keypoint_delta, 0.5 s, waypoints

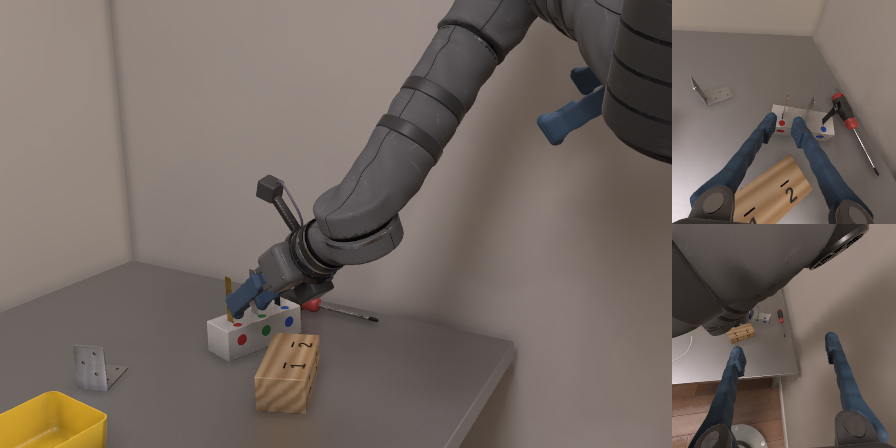R 254 74 730, -64 53 56, 49 -28 82, 124. L -115 341 818, -55 60 57, 72 0 70, 24. Camera 431, 0 28 96, 100 0 0

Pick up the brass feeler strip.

R500500500 L473520527499500500499500500
